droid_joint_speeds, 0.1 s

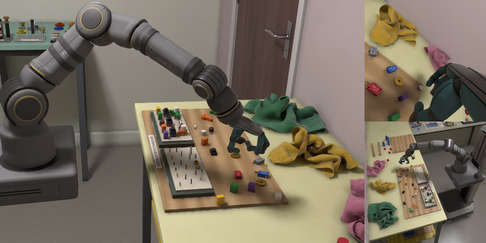R joints -14 41 -51 87 60 38 -45, 584 -186 113, -1 0 -100, 97 -26 -1, 22, tips 14 15 90, 13 63 92, 5 37 62. Torso joints 508. Base. Camera 169 -1134 676, 23 88 -43, 97 -23 4

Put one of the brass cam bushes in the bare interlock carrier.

[0.12, 0.53, 0.16, -0.44, 0.11, -0.12, 0.36, 0.72, 0.000, 0.000, 0.000, 0.000, 0.000, 0.000, 0.000, 0.000, 0.000, -0.001, 0.000, 0.000, 0.00]
